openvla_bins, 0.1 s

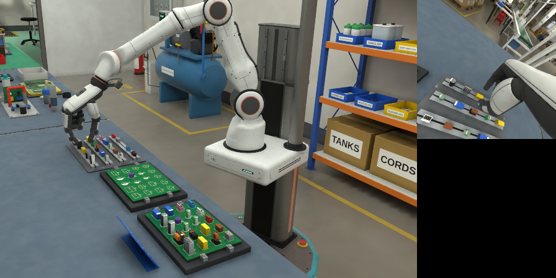R -450 -1 1513, -1 94 34, -88 16 -45, 18, tips 22 38 176, 22 92 177, 9 62 104, -14 57 93, -30 56 83. Base. Camera 605, 3 -94 -35

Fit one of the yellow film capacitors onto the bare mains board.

128 128 128 128 128 128 44 128 123 129 128 134 129 128 128 129 128 128 130 128 127 129 128 128 128
